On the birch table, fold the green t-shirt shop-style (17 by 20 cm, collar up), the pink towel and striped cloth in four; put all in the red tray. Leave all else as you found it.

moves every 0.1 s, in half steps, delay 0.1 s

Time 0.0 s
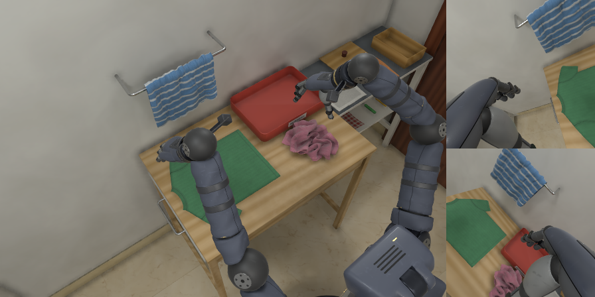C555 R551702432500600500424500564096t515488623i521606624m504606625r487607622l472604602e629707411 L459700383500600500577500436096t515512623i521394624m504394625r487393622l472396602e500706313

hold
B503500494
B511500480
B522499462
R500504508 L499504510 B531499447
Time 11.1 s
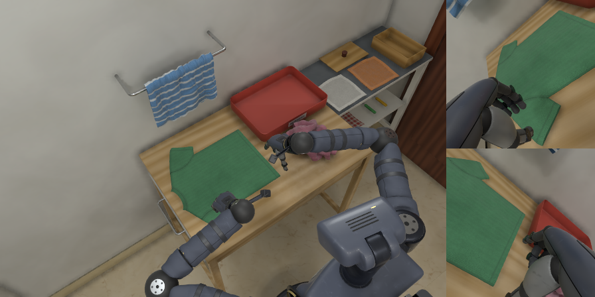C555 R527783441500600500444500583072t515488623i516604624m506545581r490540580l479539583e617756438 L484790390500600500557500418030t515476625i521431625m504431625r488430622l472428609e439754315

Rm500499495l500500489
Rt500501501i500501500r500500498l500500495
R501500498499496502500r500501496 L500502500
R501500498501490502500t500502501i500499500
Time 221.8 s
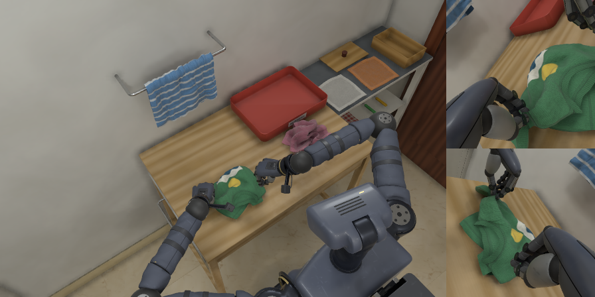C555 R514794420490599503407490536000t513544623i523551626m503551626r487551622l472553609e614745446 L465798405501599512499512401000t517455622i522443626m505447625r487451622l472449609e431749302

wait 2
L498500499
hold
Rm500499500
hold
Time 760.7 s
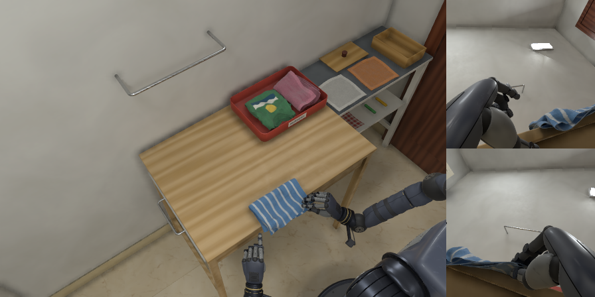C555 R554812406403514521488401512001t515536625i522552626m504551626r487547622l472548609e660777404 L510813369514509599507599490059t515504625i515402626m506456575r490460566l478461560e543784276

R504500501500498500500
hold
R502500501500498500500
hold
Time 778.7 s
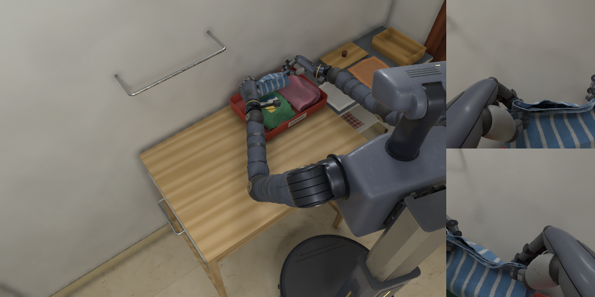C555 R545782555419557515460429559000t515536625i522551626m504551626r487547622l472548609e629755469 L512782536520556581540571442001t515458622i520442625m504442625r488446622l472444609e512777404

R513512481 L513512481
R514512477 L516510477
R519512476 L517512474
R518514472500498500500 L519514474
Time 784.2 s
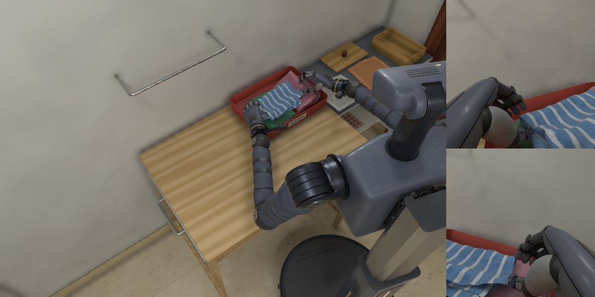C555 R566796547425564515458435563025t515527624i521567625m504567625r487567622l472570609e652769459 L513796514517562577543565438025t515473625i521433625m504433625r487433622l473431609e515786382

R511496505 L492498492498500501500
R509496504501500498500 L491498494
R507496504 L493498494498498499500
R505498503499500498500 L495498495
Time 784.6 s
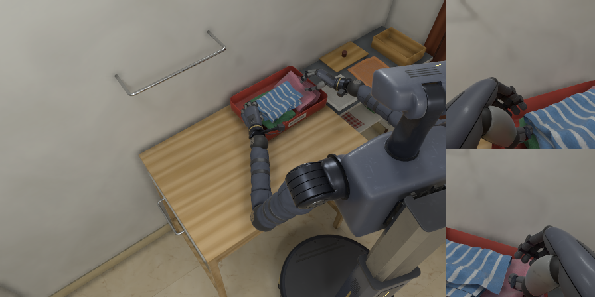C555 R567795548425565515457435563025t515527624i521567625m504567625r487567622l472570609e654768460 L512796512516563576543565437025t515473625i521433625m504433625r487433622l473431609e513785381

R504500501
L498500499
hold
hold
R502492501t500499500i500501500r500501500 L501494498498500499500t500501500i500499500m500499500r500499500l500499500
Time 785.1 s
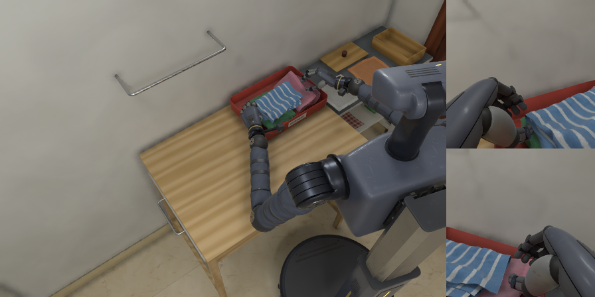C555 R568795548426565515457436563025t515527624i521567625m504567625r487567622l472570609e654768460 L511796512516563576543564437025t515473625i521433625m504433625r487433622l472431609e513785380

R502486499498500499500m500501500r500502500l500501500 L501486496t500502500m500498500l500498500
R502482499i500501500 L501482496498500499500r500499500
R502480499499500498500t500498500i500502500m500502500r500502500l500502500 L502480494496500499500i500499500r500498500
R502480499497500497500 L502478494496498499500l500499500
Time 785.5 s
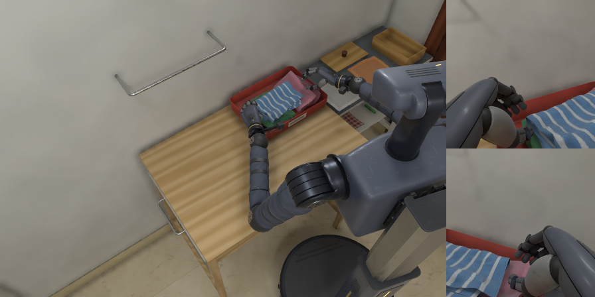C555 R569791548426566514456437564029t515525624i521569625m504569625r487570622l472571609e658766462 L511792511516565574544562435028t515475625i521432625m504431626r487431622l472429609e510784380

R505478497497500497500t500498500i500502500m500502500r500502500l500502500 L502478494496498499500t500502500i500498500m500498500r500498500l500498500
R505476495495500497500 L502476494496498499500
R505472495495500497500t500497500i500503500m500503500r500503500l500503500 L502472492494500498500t500503500i500497500m500497500r500497500l500497500
R505472495495500497500 L503470490492500498500r500498500
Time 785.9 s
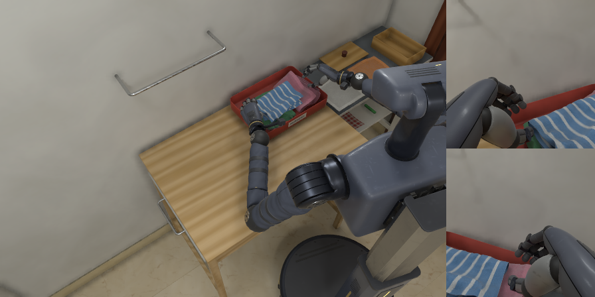C555 R570787547428568512455440566032t515523624i521571625m504571625r487571622l472573609e664762464 L512788510516567572545560434032t515477625i521430625m504429626r487429622l472427609e507783380

R508470494493500496500t500496500i500503500m500503500r500503500l500504500 L505470489492498498500t500503500i500497500m500497500r500497500l500497500
R508468492493500494500t500496500i500503500m500503500r500503500l500503500 L507468487493498496500t500503500i500497500m500497500r500497500l500497500
R511464488491500494500i500503500m500503500r500503500l500503500 L508466486491500496500t500503500i500497500
R512464485489500493500t501495500i500505500m500505500r500505500l500505500 L510464484489500495500t500506500i500495500m500495500r500495500l500495500
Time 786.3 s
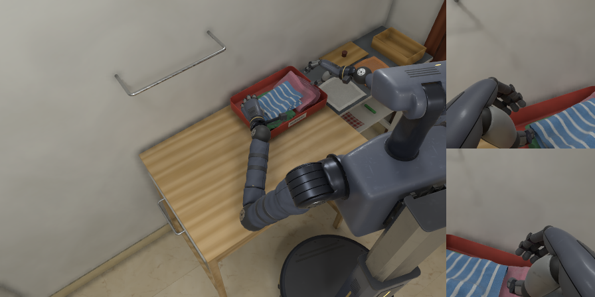C555 R572780545431572508452447570041t514519624i521575625m504575625r487576622l472577609e672753469 L513780506517572567547554430039t515480625i521426625m504426626r487425622l472423609e503781380

R513464481489500493500t501497500i500503500m500503500r500503500l500503500 L511462482489498495500t500503500i500497500m500497500r500497500l500497500
R511468480491500494500t500492500i500507500m500507500r500507500l501505500 L513466483489498493500t500508500i500492500m500492500r500492500l500492500
R506470479491498496500t500494500i500506500m500506500e527430522 L513472483491500496500l500495500
R507474481491498496500t500497500i500503500m500503500r500503500l500503500e521404528 L512474485491500496500t500503500i500498500m500498500r500498500l500498500
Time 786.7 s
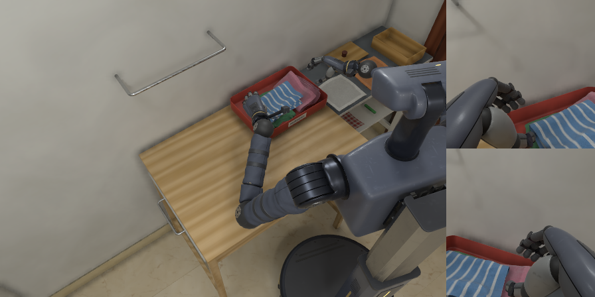C555 R574774541434575503450453573054t515512624i521581625m504581625r487582622l473583609e679738474 L516774503519575563550548428053t515487625i521419625m504419626r487418622l472416609e500779381

R513472481489500493500t500494500i500506500m500506500r500506500l499507500e518384527 L513472481489500493500t500507500i500494500m500494500r500494500l501496500e482486512
R518470480488500491500t500497500i500503500m500503500r500503500l499505500e511386521 L516468477487500493500t500503500i500497500m500497500r500497500
R517472475486500490500t500491500i500509500m500509500r500509500l500505499 L516468477485500494500t500509500i500491500m500491500r500491500l500491498
R516474477488500491500t500497500i500503500m500503500r500503499 L516470479485500494500t500504500i499496500m500496500r500496500l500497499
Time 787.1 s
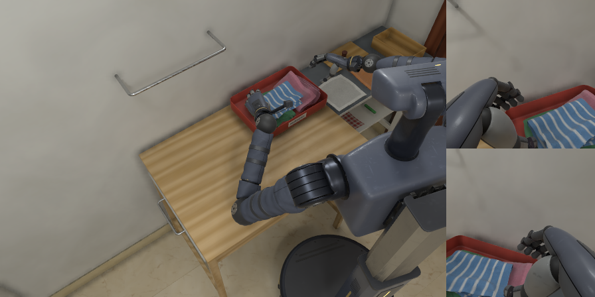C555 R577768536438578497448461576064t515507624i521587626m504587625r487587622l472589609e682715478 L519768498523580556552539424064t514492625i522414625m504414626r487413622l473411609e497777384

R514476479488500491500t500491500i500509500m500509500r500509499l500508497 L515472481487500493500t501509500i499491500m500491500r500491500l500493497
R511478480487500493500t500496500i500504500m500504500r500504500l500505499 L513476481489498493500t501505500i500496500m500496500r500496500l500496499
R509480480489498493500t500491500i500508500m500508500r500508500l500507497 L513478483489498495500t500508500i500492500m500492500r500492500l500494498
R509482480489498493500t500495500i500504500m500504500r500504500l500503499 L513480483489500495500
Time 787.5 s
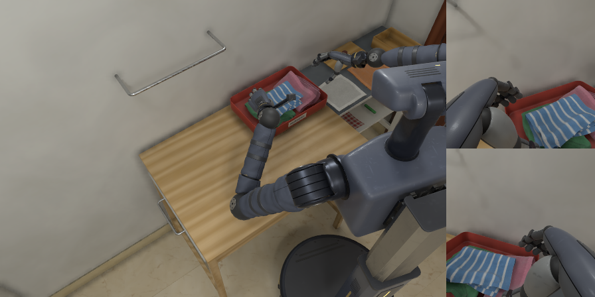C555 R580763531442581490446472579084t515497625i521597626m504596626r487597622l473595607e683702478 L522763493526584548554528421084t515502625i521404626m504404626r487404622l472403606e496775388

R509482482491500494500t500493500i500506500m500507500r501506500l500506497 L512482485489502495500t500506500i500494500m500493500r500493500l500495498
R508484486491500494500i500504500r501505500 L510484486491500496500t500505499i500496500m500495499r500495499l500496498
R507488487493498496500t500496499i500504499m500505499r500505500l500505498 L507488487493500496500t500504499i500496499m500495499r500496500l500496498
R507490487493498496500t500496499i500503499m500505500r500505500l500503498 L507490487493500496500t500504499i500497499m500496500r500496500l500496498
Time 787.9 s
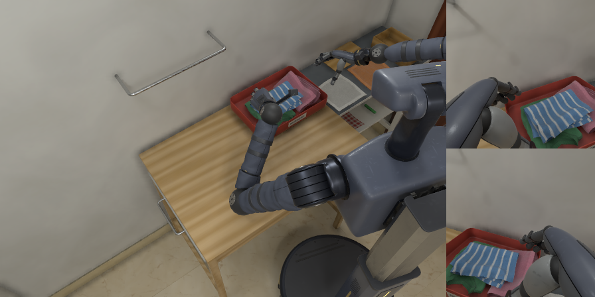C555 R582760528445582484445479581095t515492624i521602625m504602625r488603622l472602604e682694477 L524760490529586543555522419096t515508624i521398625m504397625r487397622l472399604e496774392

R507492487493500496500 L509490490493500496500
R505490489495500497500i500503499l499502499 L508490492495500497500t500503499i500497499m500497500r500497500
R504492491495500497500t501498500m500502500r500502500l499504498 L506492491494500498500l500499499
R504494493r500501500 L504494491494500498500
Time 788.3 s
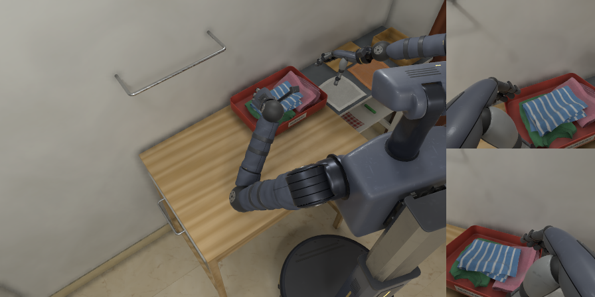C555 R583758526447583481445483582096t515488623i522605624m504606626r488606622l472602603e682689476 L526758488530587539555517419096t515511623i521395624m504394625r487394622l472397603e496773394

R502496494498500499500 L503496495
R502498499498500499500
R500498500
hold
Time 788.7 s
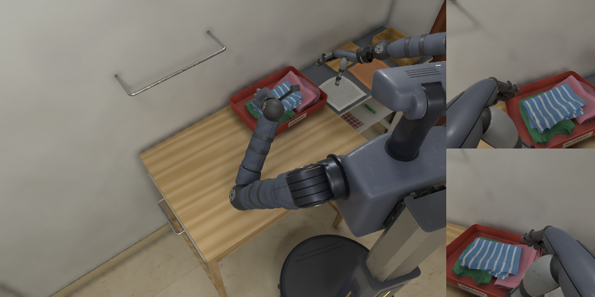C555 R583758525447583480445484582096t516487623i522605624m504607625r488607622l472604602e682688475 L526758488531587538555516418096t515512623i521395624m504394625r487393622l473399604e496772395

hold
hold
hold
hold
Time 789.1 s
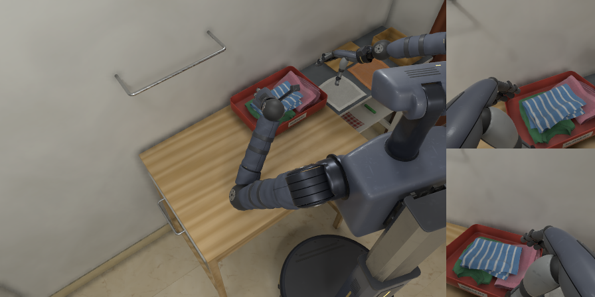C555 R583758525447583480445484582096t516487623i522605624m504607625r488607622l472604602e682688475 L526758488531587538555516418096t515512623i521395624m504394625r487393622l473399604e496772395

hold
hold
hold
hold
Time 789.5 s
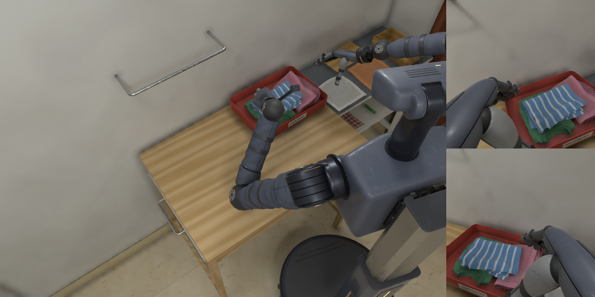C555 R583758525447583480445484582096t516487623i522605624m504607625r488607622l472604602e682688475 L526758488531587538555516418096t515512623i521395624m504394625r487393622l473399604e496772395

hold
hold
hold
hold
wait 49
done
